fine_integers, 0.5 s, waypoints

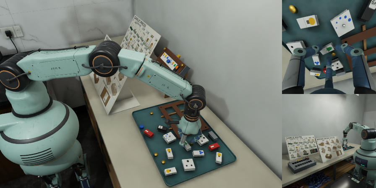R -315 -616 54, 1 0 -100, 64 -77 1, 40, tips 0 -28 147, 24 14 147, -24 14 146. Base. Camera -795 -256 792, 73 -23 -64, -30 -95 0
-31493,-61596,5383,29486,10734,77,4008,0,-2841,14675,2404,1378,14658,-2440,1373,14640,0,0,0

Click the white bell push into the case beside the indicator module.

-31473,-61619,3732,29533,10605,77,4062,0,-2780,14715,2418,1375,14653,-2508,1395,14676,-14,-3,0
